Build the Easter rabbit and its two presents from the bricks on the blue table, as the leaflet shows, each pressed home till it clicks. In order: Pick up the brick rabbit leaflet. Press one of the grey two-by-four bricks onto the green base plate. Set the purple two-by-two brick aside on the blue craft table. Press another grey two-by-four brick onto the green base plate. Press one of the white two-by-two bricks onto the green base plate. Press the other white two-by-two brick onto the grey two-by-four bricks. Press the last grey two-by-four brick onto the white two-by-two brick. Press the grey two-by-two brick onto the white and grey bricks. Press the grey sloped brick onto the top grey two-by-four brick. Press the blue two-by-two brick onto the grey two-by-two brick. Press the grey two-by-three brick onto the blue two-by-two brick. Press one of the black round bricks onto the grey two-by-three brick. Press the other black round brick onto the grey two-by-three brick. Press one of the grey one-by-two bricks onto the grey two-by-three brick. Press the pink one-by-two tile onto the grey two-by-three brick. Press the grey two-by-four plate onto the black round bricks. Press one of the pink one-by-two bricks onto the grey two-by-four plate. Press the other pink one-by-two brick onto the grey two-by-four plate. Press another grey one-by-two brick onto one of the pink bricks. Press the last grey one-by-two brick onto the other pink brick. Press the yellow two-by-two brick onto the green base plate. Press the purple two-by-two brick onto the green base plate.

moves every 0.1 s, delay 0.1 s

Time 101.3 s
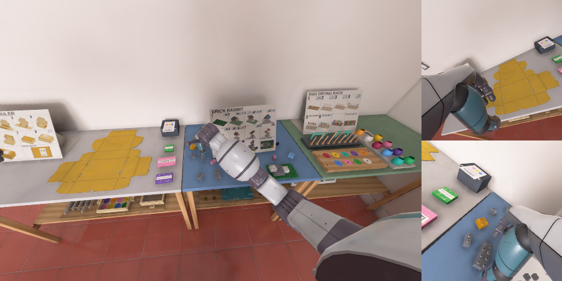C544 R489666395501600498478502598051t521509653i521606655m509554593e580638299 L348581301500600500534500406036t521470654i530414654m505413654e342541163

hold
R501500500
hold
hold
R501503500501500500500
R501507499e505501498
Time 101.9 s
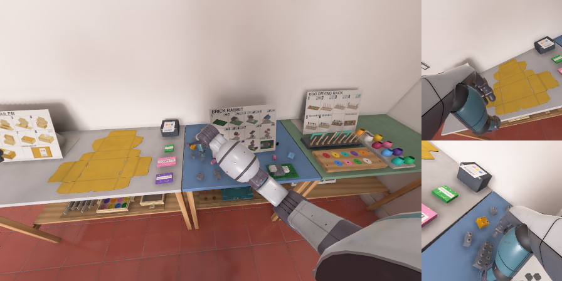C544 R489667395501600499478501598051t521509653i521606655m509554593e580639298 L348580301500600500534500406036t521470654i530414654m505413654e342541163

R501512499
R501514500t500502500i500499500
R501514500t500506500i500495500
R500511500t500509500i500492500
R500506500t500511500i500490500
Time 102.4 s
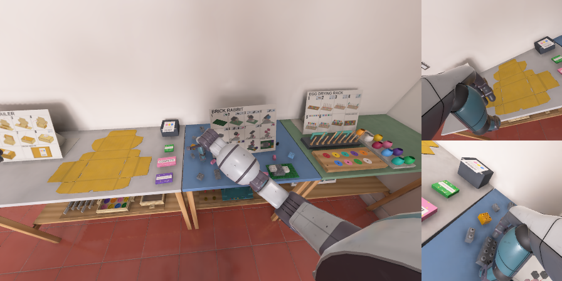C544 R489673395501600499478501598044t521514653i521602655m509554593e581640297 L348580301500600500534500406036t521470654i530414654m505413654e342541163

Rt500511500i500490500
Rt501504500i501495500
Rt501515498i502484498m500500496
Rt502526495i504473495
Rt502529494i504470494m500500496
Rt502531494i504468493m500500496
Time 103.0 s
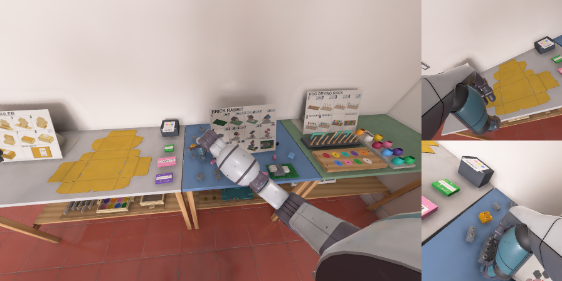C544 R489673395501600499478501598036t522520653i521597655m509555589e581640296 L348580301500600500534500406036t521470654i530414654m505413654e342541163

Rm500500496
Rm500500496
R500496500i505468493m500500496
R500489500
R502480497t503531493m500500496
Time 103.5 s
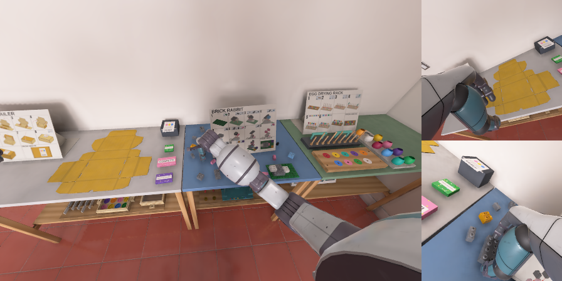C544 R489672395501600499478501598036t521520653i521597655m509555583e581639297 L348580301500600500534500406036t521470654i530414654m505413654e342541163

R506474491500500501500
R514473484500499501500
R522474476499497501500m500501498
R530477470499496501500
R537481467499496501500e546494482
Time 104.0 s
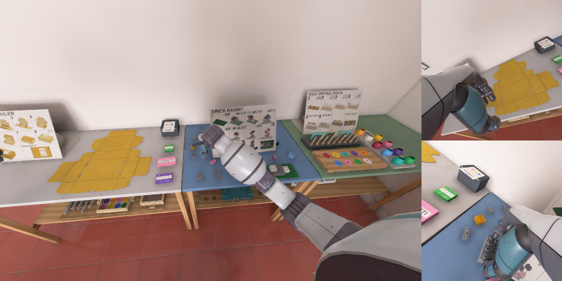C544 R496660388499600500476500597036t522520653i522597655m509555579e591638294 L348580301500600500534500406036t521470654i530414654m505413654e342541163

R543486468499497501500
R547488473
R550492478
R553494483499501500500
R555497488499503499500t502530494i504469493
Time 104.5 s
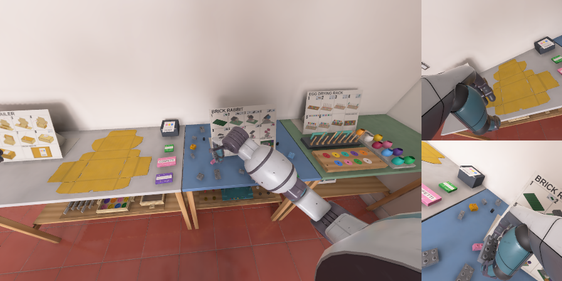C544 R518653375498600500473499596036t522520653i522597655m509556578e616633282 L348580301500600500534500406036t521470654i530414654m505413654e342541163

R555499492499504499500
R555500495499505498500
R556501498499505498500
R556502499500505498500
R556504499500505499500t502529494i504470494
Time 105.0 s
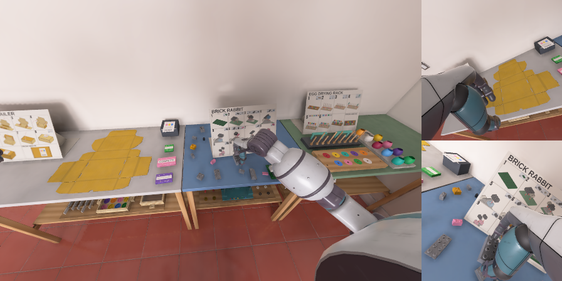C544 R546652372500600500480500598036t521520653i521597655m509556578e636624270 L348580301500600500534500406036t521470654i530414654m505413654e342541163

R555504498500504499500
R555504497500504499500
R555505497500504499500
R555506496499504499500
R553506496500503499500
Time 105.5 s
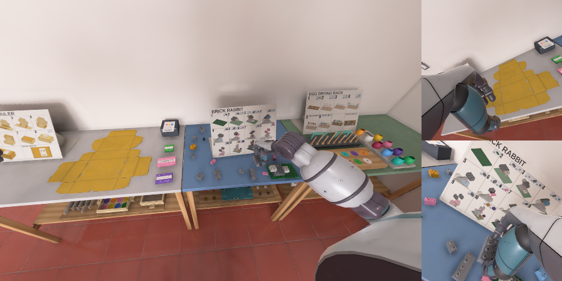C544 R574654371500600500487500599036t521520653i521597655m509556578e651613255 L348580301500600500534500406036t521470654i530414654m505413654e342541163

R550506495500503499500
R544506494
R537505495500502500500
R527506497
R517509498500502500500
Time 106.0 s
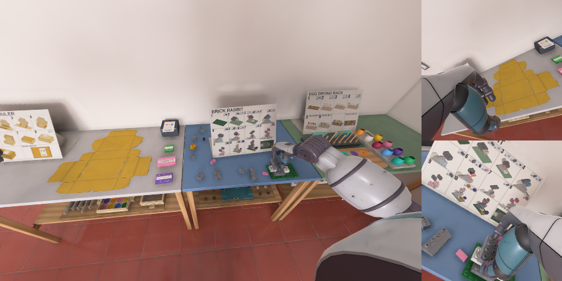C544 R596657369500600500491500600036t521520653i521597655m509556578e657607243 L348580301500600500534500406036t521470654i530414654m505413654e342541163

R508508499
hold
hold
hold
R501503500499499500500
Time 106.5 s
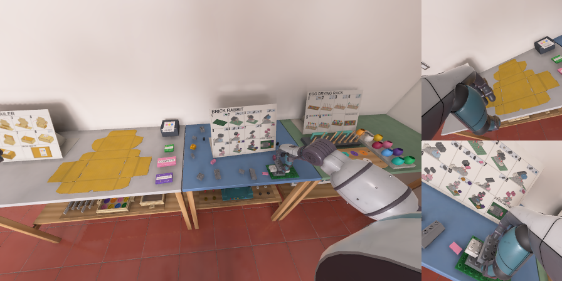C544 R599659368501600500492500600036t521520653i521597655m509556578e657608242 L348580301500600500534500406036t521470654i530414654m505413654e342541163

R503507500499499501500
R503511500
R501512500
R499509500
R499505500
